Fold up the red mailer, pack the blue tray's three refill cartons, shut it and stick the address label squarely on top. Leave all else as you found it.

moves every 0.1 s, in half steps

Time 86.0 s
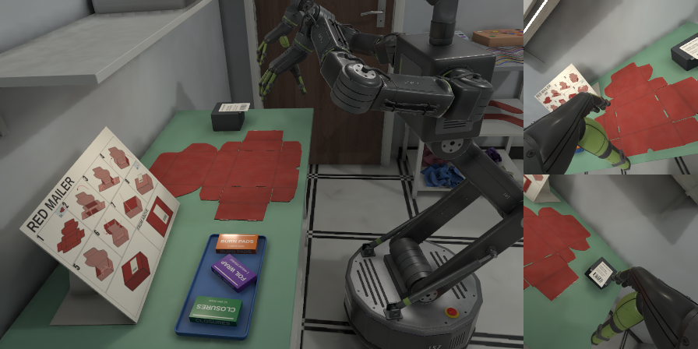C532 R502613630501600500400501493096t515488623i521606624m504606625r487607622l472604602e574609669 L506608537500600499600500507096t515512623i521394624m504394625r487393622l472396602e543581465

R503498497 L503498497
B502505494
B507516479
R500496494 B513530461
L498500488 B518540449
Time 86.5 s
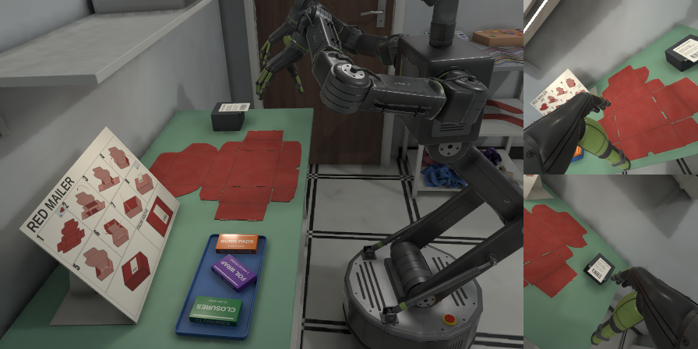C532 R507614631501600500400501501096t515488623i521606624m504606625r487607622l472604602e579609665 L503608538500600499600500499096t515512623i521394624m504394625r487393622l472396602e537581463

B520544446
B518539452
B512527466
B505511485
hold
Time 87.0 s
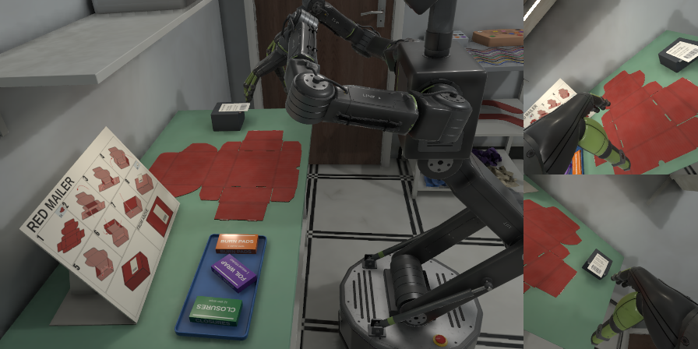C532 R511613628501600500401501514096t515488623i521606624m504606625r487607622l472604602e591609653 L496608536500600500599500487096t515512623i521394624m504394625r487393622l472396602e519581460

hold
hold
hold
hold
hold
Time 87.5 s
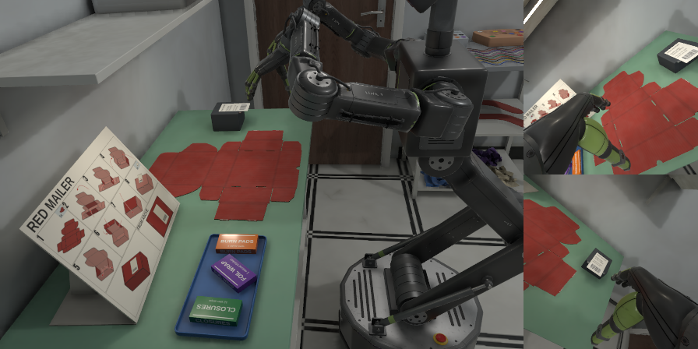C532 R512613629501600500401501513096t515488623i521606624m504606625r487607622l472604602e590609654 L496608537500600499599500487096t515512623i521394624m504394625r487393622l472396602e519581460

hold
hold
hold
hold
hold
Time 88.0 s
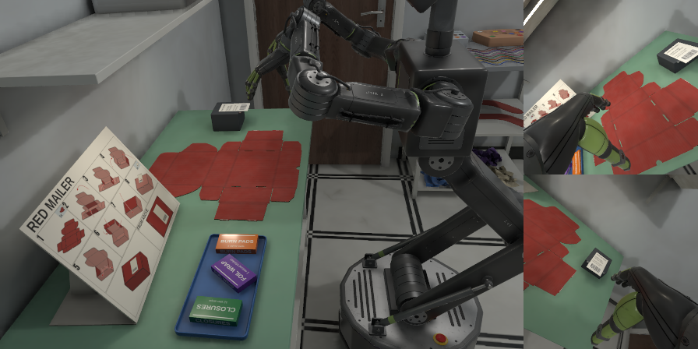C532 R512614629501600500401501514096t515488623i521606624m504606625r487607622l472604602e590609653 L497608538500600499599500487096t515512623i521394624m504394625r487393622l472396602e519581460

R502498496e506494500 L502500496e497498500
Re513486502 Le497494500
R502498499e517480504 Le497490497
Re517478504 Le497488497
Re520474504 Le496484498
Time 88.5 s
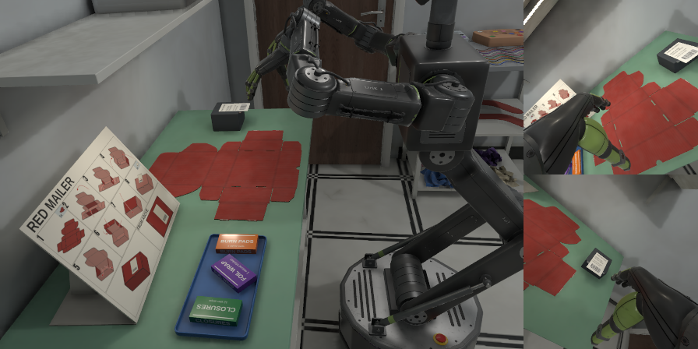C532 R512614629501600500401501514096t515488623i521606624m504606625r487607622l472604602e593605654 L497608537500600499599500487096t515512623i521394624m504394625r487393622l472396602e519579460

Re521468503 L500500497e495484497
R500500497e524464503 Le495482497
Re524462503 Le496482498
Re521460503 L503500497e496482498
Re521460503 Le496482498
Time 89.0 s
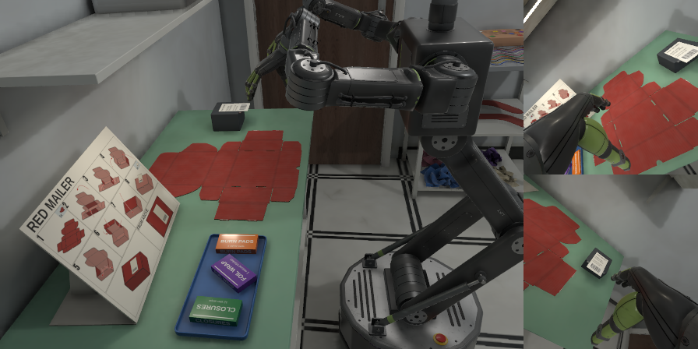C532 R512614629501600500401501514096t515488623i521606624m504606625r487607622l472604602e599596655 L496608537500600499599500487096t515512623i521394624m504394625r487393622l472396602e518574458

Re518458503 Le497480497
Re515462503 Le497482500
R502496499e511464501 Le497484500
Re511466501 Le497482500
R502496496e508472501 Le498486501
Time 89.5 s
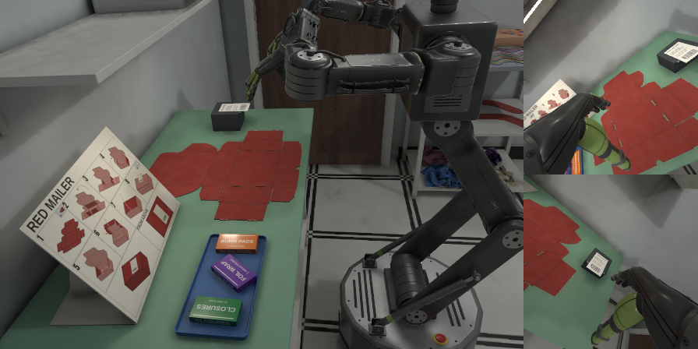C532 R512614629501600500401501513096t515488623i521606624m504606625r487607622l472604602e603585655 L496608537500600499599500487096t515512623i521394624m504394625r487393622l472396602e517569458

Re506478500 Le498490501
L503496497
Re503490500
hold
hold
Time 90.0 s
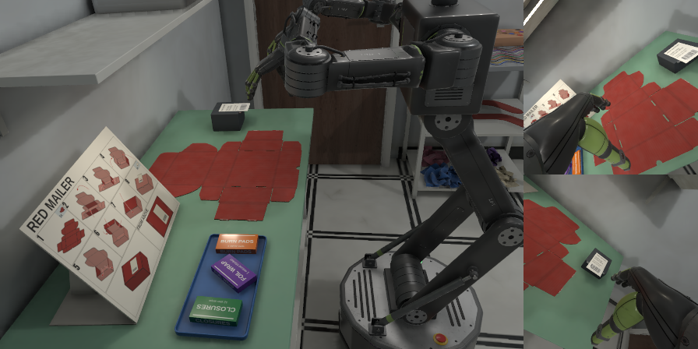C532 R512614629501600500401501514096t515488623i521606624m504606625r487607622l472604602e604581655 L496608537500600499599500487096t515512623i521394624m504394625r487393622l472396602e517567457

hold
hold
hold
L500498497
R502496499 L499500496500504497500
L495502494499508496500e500518497
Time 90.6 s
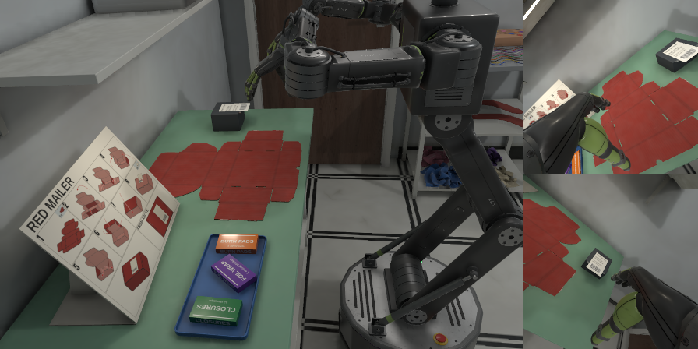C532 R512614629501600500401501514096t515488623i521606624m504606625r487607622l472604602e604581655 L496608537501600499599499485096t515512623i521394624m504394625r487393622l472396602e517568457

Re501500502 L489502491499510493500e498528491
L484506487499514490500e502536490
L477508483499518490500e503538485
Re497504500 L474516475501522489500e507550478
L468518469501524489500e509556477
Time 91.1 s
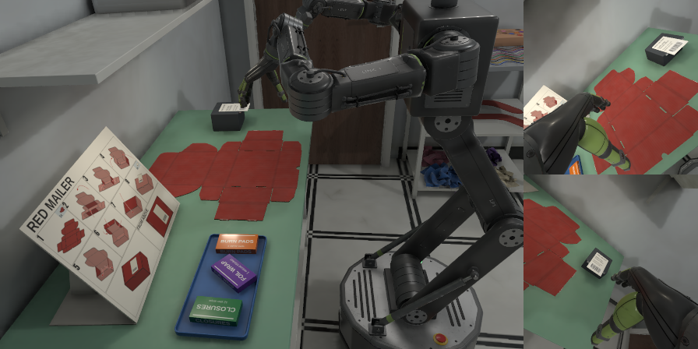C532 R512613629501600500401501513096t515488623i521606624m504606625r487607622l472604602e604582655 L490611533511599498594489469096t515512623i521394624m504394625r487393622l472396602e518578453

L461520460501526489500e514558473
L459534448502528490500e518566472
L455536438504528492500e523566468
L454544427503528495500e527564467
L454552415503528497500e531562466
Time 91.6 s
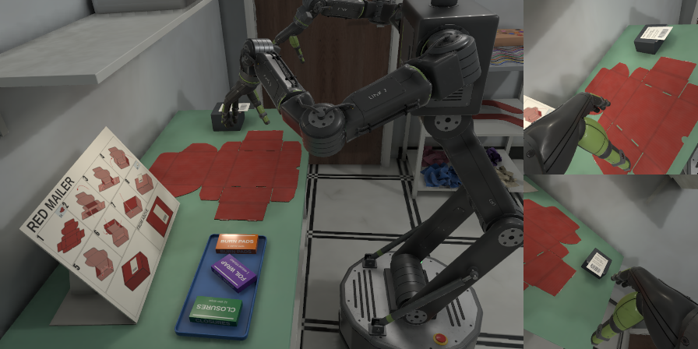C532 R512613629501600500401501513096t515488623i521606624m504606625r487607622l472604602e604581656 L478622518518598496582482446096t515512623i521394624m504394625r487393622l472396602e523595444

L456556408503528500500e536558465
L461562402501526502500e537556466
L466566395500522503500e540550466
L475566393500520506500e541546468
L482562395500518506500e539538469
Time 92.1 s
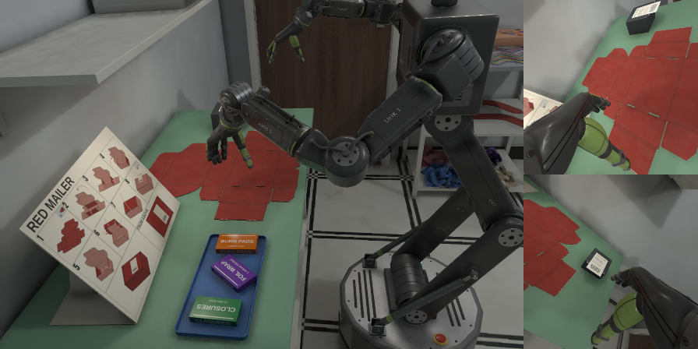C532 R512613629501600500401501513096t515488623i521606624m504606625r487607622l472604602e605581656 L469637494516598494570484430096t515512623i521394624m504394625r487393622l472396602e534609434

L488562400498516507500e536532472
L492554407496514508500e535526476
L497546419497512505500e529520481
L501538433497510505500e524516485
L504528449497508505500e518512487
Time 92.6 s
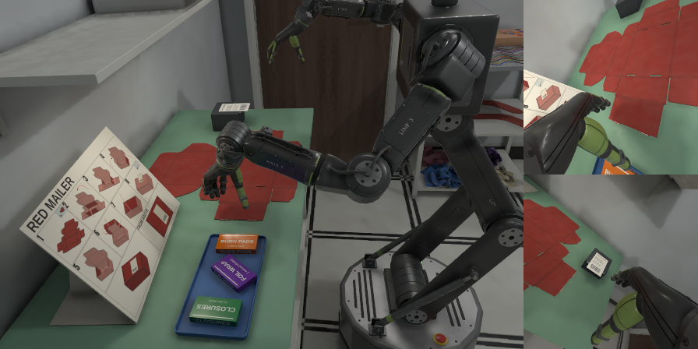C532 R512613629501600500401501514096t515488623i521606624m504606625r487607622l472604602e605581656 L467652469509599490561486422096t515512623i521394624m504394625r487393622l472396602e543616428

L501518465e510506494
L502508480498502501500e503504497
hold
hold
hold
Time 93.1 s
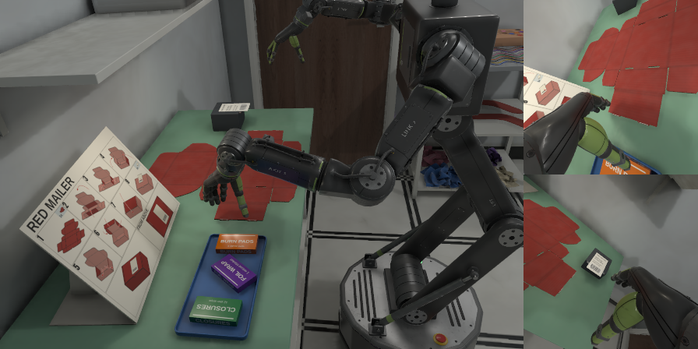C532 R512613629501600500401501513096t515488623i521606624m504606625r487607622l472604602e604582656 L467654466508599489560486421096t515512623i521394624m504394625r487393622l472396602e544617426

hold
hold
hold
L504496499
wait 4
R500498494497500500500
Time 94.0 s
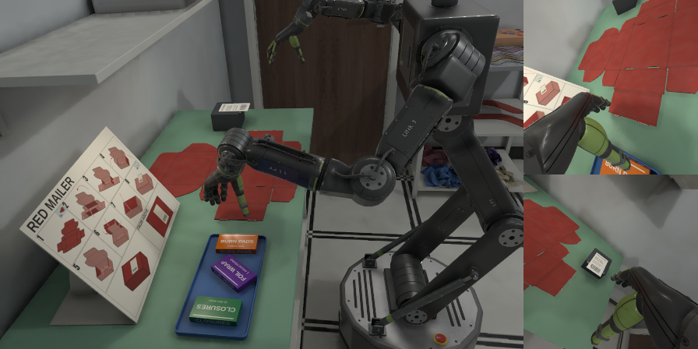C532 R512613629501600500401501514096t515488623i521606624m504606625r487607622l472604602e604581656 L467654466508599489560486421096t515512623i521394624m504394625r487393622l472396602e545617426

R498502486492502499500
R495506475484504500500 L502498499
R493508467477506501500
R489508457470510502500
R487510445462512501500
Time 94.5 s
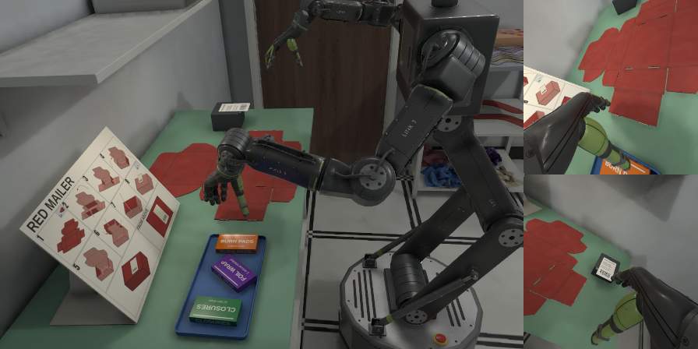C532 R509616620500598479402504519096t515488623i521606624m504606625r487607622l472604602e603584655 L467654466508599489560486421096t515512623i521394624m504394625r487393622l472396602e545617426

R485510436455514499500
R484508432446518496500
R483506425438520492500
R482500421433524489500
R481494419426528487500
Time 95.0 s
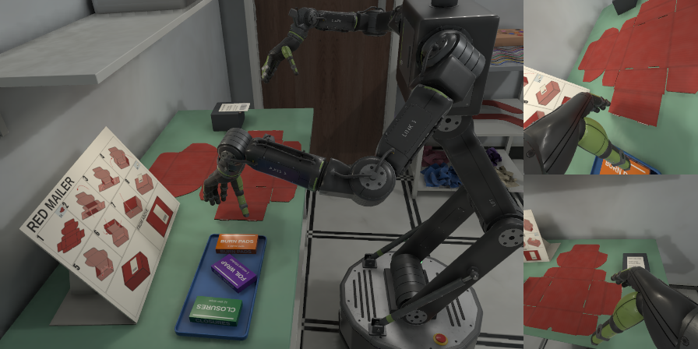C532 R504617598497572431408525530096t515488623i521606624m504606625r487607622l472604602e598591653 L467654466508599489560486421096t515512623i521394624m504394625r487393622l472396602e545617426

R481490422421530481500
R478484427414532473500e486538486
R476480434408536465500
R472478445404538461500
R468480459399538455500
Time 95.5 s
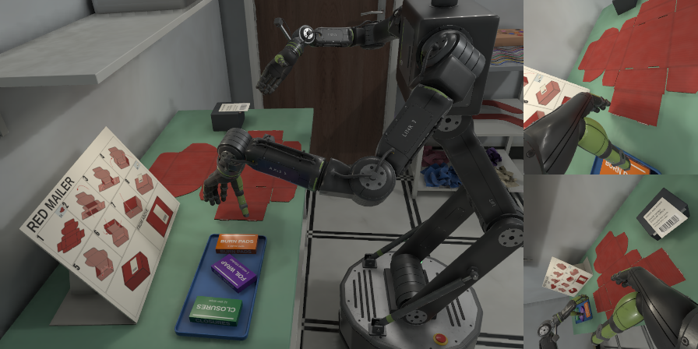C532 R496610579478501402432572516096t515488623i521606624m504606625r487607622l472604602e595602649 L467654466508599489560486421096t515512623i521394624m504394625r487393622l472396602e545617426

R464484473394538446500
R460490490389538440500
R457502505386540437500
R457516521383540434500
R456526535376540432500
